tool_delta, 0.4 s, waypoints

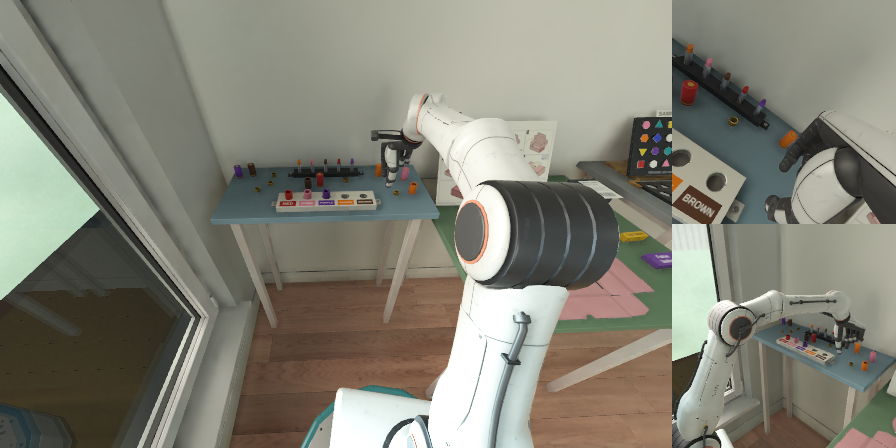R 175 438 718, -1 100 4, -7 -4 100, 22, tips 21 36 176, 21 97 178, 9 61 105, -14 57 93, -31 56 84. Base. Camera 515, 0 67 74, 100 0 0

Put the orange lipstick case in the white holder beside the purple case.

R391510507500499503500t500500500i500499500m500500500r500500500l500500500 B500500500
